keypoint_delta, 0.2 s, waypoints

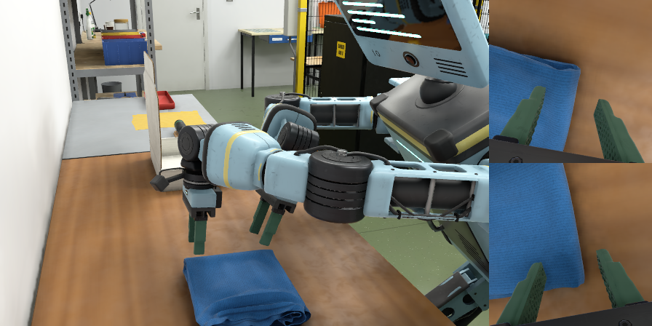R 34 494 890, -36 91 -20, -31 9 95, 53. L -98 493 852, -7 99 -13, -28 10 96, 52. Base. Camera 561, 0 35 94, 100 0 0

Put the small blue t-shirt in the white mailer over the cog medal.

R500514499 L500515499 B500500500
